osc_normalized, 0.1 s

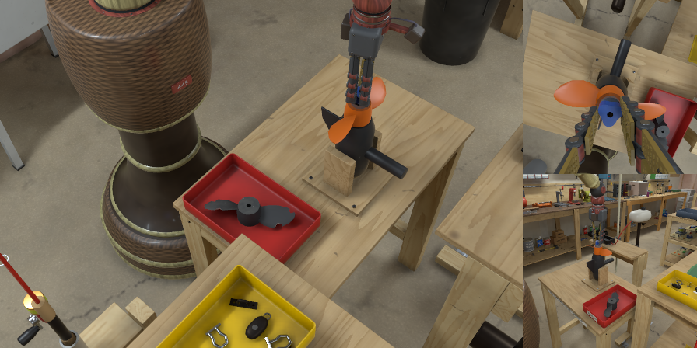R 635 148 296, 0 0 -100, 46 -89 0, 31. Camera 1144 -529 1162, -46 37 -81, 67 74 -4

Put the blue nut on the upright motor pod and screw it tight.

[0.002, 0.003, -0.003, 0.000, 0.000, 0.000, 0.36]
